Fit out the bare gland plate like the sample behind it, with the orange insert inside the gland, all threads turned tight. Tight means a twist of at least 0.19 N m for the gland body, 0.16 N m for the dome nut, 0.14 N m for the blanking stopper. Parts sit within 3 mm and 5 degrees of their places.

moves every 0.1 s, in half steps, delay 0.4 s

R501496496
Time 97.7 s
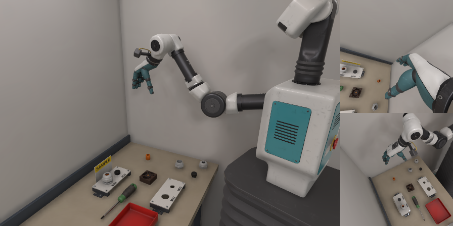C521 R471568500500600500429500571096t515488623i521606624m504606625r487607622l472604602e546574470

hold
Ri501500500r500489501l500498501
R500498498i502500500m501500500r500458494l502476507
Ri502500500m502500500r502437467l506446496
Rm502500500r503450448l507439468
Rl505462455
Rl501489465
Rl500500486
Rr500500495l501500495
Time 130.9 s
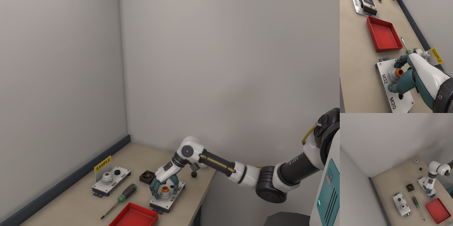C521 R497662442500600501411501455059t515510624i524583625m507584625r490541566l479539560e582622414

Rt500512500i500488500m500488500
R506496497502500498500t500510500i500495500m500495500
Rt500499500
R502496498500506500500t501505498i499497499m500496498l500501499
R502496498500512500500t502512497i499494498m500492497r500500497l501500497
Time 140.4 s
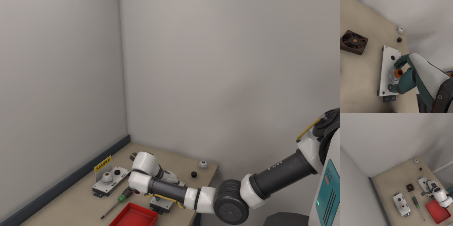C521 R497662442500600500562500578059t516509624i523583625m506584625r490541564l479540557e552623381

R502498498500390502500
R500498498500392500500r500500501
R500498498500392500500
R500498498500392500500
R502498498500392502500m499500500
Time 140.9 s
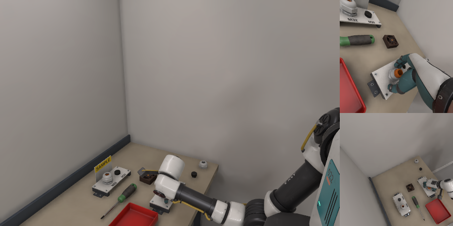C521 R497662442500600499472501596059t516509624i523583625m507584625r490540565l479539559e574634381

R502498498498392500500
R502498498498390500500
R500498498498392500500
R500498498498392500500
R500498500498392498500i501500500
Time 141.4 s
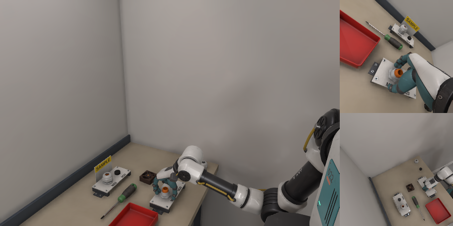C521 R497662442500600501406500533059t516509624i523584625m506584625r490540566l479539559e589631400

R500498500498392498500
R500498498500390500500
R501496496500396500500t499505500i500495500m501496500
R501496496500432500500t499512500i500488500m501488500
Rt499512500i500488500
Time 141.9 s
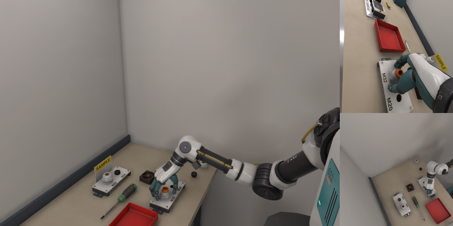C521 R497662442500600500418500443059t516509624i524584625m506584625r490540566l479539559e578620415

Rt500511500i500490500m500490500
R504498499500504500500t500498500m499501500
R502498500500506500500t501504499i499498499m499497499r500500499
R502498500500510500500t502511498i499496499m500493498r500500497l500500498
R502498500502542500500t502517496i499493498m500490497
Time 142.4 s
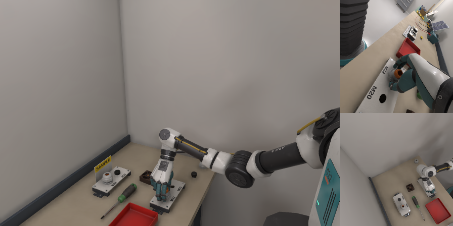C521 R497662442500600500464500407041t515518625i524573625m507575625r490540566l479539559e562613415

R502498500502580500500t502516497r500500497l500500497
R504498499500602500500t502516497i499491498m499489497r500500497
R504498499500608500500r500500497l501501498
R504498497500610500500r500500497l501501498
R502498498502608500500
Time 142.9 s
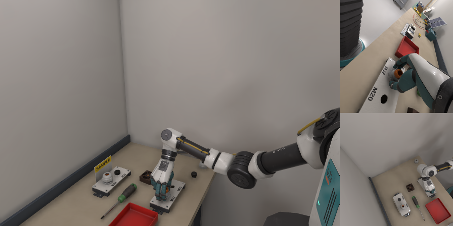C521 R497662442500600500446500416038t515520624i524571625m506574625r490540564l479539558e572617416

R502498498502608500500r500501497l500500498
R502498498502608500500
R504498497500608500500r500501498l500500498
R504498497502612500500
R502498498502612500500r499501498l500501498
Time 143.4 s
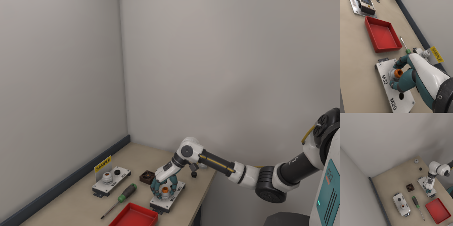C521 R497662442500600500400500493038t514520624i524571625m506574625r490540560l479540554e589628406

R501498496502610498500
R501498496502610498500
R501498496502610498500
R501498496500610500500
R501498496500608500500
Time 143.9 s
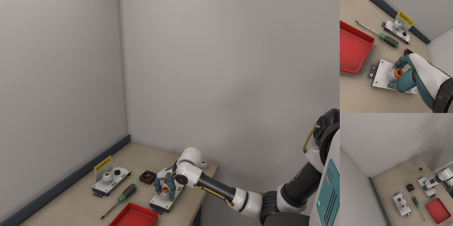C521 R497662443499600499435500576038t515520624i524571625m506574625r490542557l479541551e578634384

R501498496500608498500
R501498496500610498500
R501498496500610498500
R502496498500604500500t502513498i498493499m500492498r500501500
R502496498500568500500t501505500i499497500m500497500
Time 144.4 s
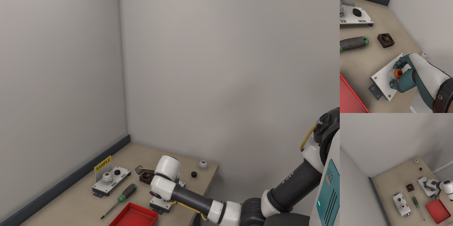C521 R497662442499600500524500597038t514520624i524571625m506574625r490542556l478541551e558627379

Rt501499500i500501500m500501500r500499500
Rt501497500i500503500m500503500r500499500
Rt501495500i500505500m500505500
Rt501491500i500512500m500510500r500499502l501498502
Ri500511500r500499506l500498505
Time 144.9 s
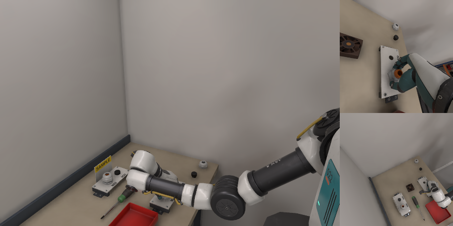C521 R497662443500600500585500553039t513519624i524571625m506574625r490543556l478541551e544615386

Rt501496500i499509500m501507500r500499505l500498505
Ri499502500m501504500
R502498498500496500500r500500502l501500502
R502498498500462500500r500500502l501500502
R502498498500422500500i500499500r500500502
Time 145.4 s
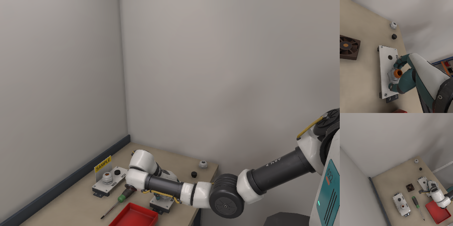C521 R497662442500600500585500553059t514510624i524583625m506584625r490540560l478539554e543615386

R501498496500398500500r500500502l500500502
R502498498500392500500r500500502
R502498498500390502500m500499500r500500502
R502498500502390502500i501499500
R502498498502390502500r500500501
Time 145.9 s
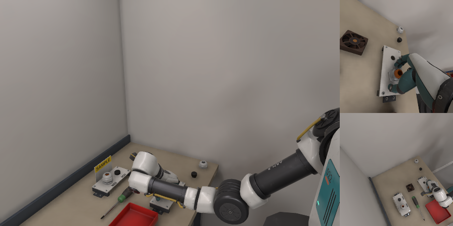C521 R497662442500600499563500578061t515510624i523584625m506587625r490540563l479539558e552623381

R500498498500392500500m500499501
R500498498500394500500i500499500
R500498498500392502500
R501498496498392502500
R502498498498392500500i500501500
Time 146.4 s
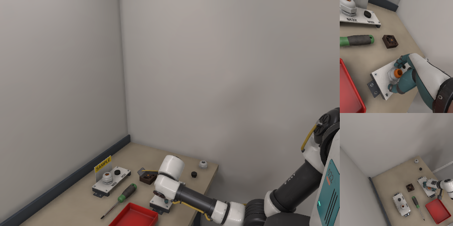C521 R497662442500600500472500596060t515510624i524584625m506586625r490540566l478539559e573634381

R500498498498392500500
R500498498498392500500
R500498498498392500500m500501500
R500498498498392498500
R500498498498392498500
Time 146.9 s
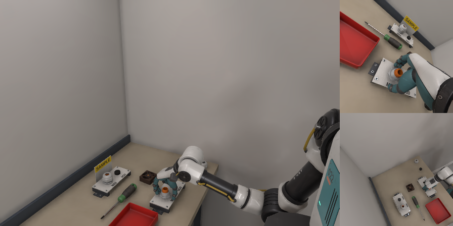C521 R497662442500600501406500534059t515510624i524583625m506584626r490540566l478539559e589631400

R500498498498392500500m500501500
R502498500500392500500
R502498498500398500500t500505500i500495500m500496500
R501498496500432500500t500512500i500488500m500488500
Rt500512500i500488500
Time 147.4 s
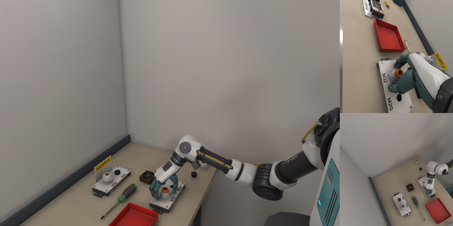C521 R497662442500600500417500444059t515510624i524584625m506584625r490540566l478539559e578620415

R502498498t500511500m500489500
R502498500500504500500t500501500i499499500m500495500
R502498498500506500500t500501500i499498500m501500500
R502498498500510500500t501508498i499494499m500497498r500500499l500500499
R500498500500542500500t502515497i499491498m500494498r500500497l501500497
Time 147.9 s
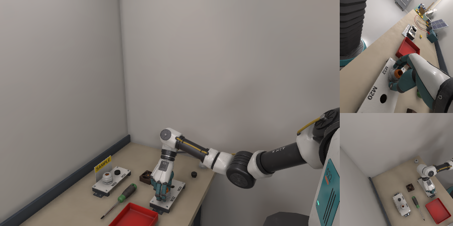C521 R497662442500600500462500407041t515518625i524573626m506574625r490540566l478539559e563613415

R500498500500580500500t502518497i499491498m500493498
R502498500502602500500t502518497i499489498m500491498r500500497l501501497
R502498498502608500500t501517497r500500497l501501498
R502498498500608502500i498489498l501501498
R502498498500610502500r500500497l500500498
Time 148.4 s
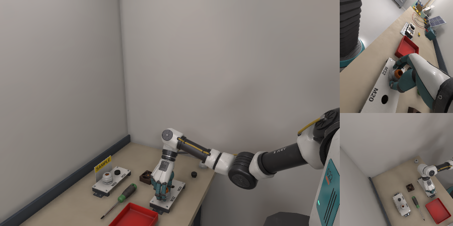C521 R497662442500600500445500417038t515519624i524572625m506572625r490540564l479539557e572617416

R500498500502608500500
R500498500502610500500t504516497r500501497l500500498
R502498500502610500500
R502498500502608500500
R502498498502608498500t502516496r499501498l500501499
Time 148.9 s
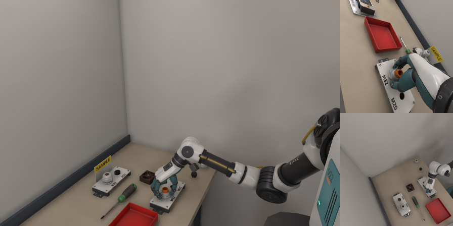C521 R497662442500600499400500494037t514520624i525572626m507572625r490540560l479540554e589628406

R504498497502608498500
R504498497502608498500
R504498497502608498500t501516497r500502499l500501499
R504498497502608498500
R504498497500608498500
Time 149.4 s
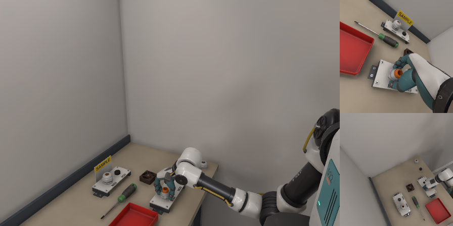C521 R497662442499600499436500577037t516520624i525572626m506572625r490541557l479541552e578634384

R504498497500608498500
R503498495500608498500
R503498495500608498500
R503498495500604500500t500514497i498492498m499493498
R503498495500568500500t500505499i499497499m500497499
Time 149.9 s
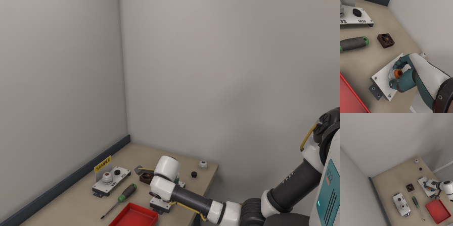C521 R497662443499600500524500597037t516519624i525572626m506571625r490543556l478542551e558627379

Rt500499500i500501500m500501500
Rt501497500i500503500m500503500
Rt501496500i500505500m500505500
Rt500490500i499512500m500511500r500499502l500499501
Rt499490500r500498506l501498505
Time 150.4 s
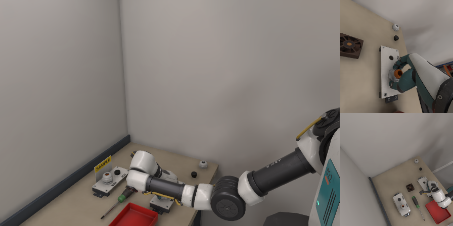C521 R497662443500600501585500553039t515518624i525572625m506572625r490543556l478542551e544615386

Rt499491500i499506500m500508500r500498504l500498504
Rt499496500m500505500r500497504l501499506
R500498500500472500500t499502500i500499500m500504500r500499505
R500498498498428500500t500504500l501500504
R501498496498394500500t500507500i500498500m500497500
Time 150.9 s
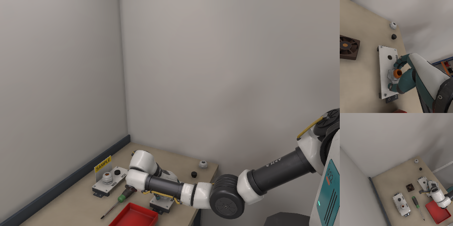C521 R497662442500600500585500553060t516508624i524584626m506582625r490541559l478540554e544615386

R503498495500382500500t501512500i500494500m500492500r500501499l500500499
R502498498500378502500t501517499i499491500m500489499r500500497l500500497
R502498500500380502500t500497500i500501500m500501500r500500501l500500501
R500498500500380502500l500500502
R500500498502380502500t498489500i501506500r500500502l500500502
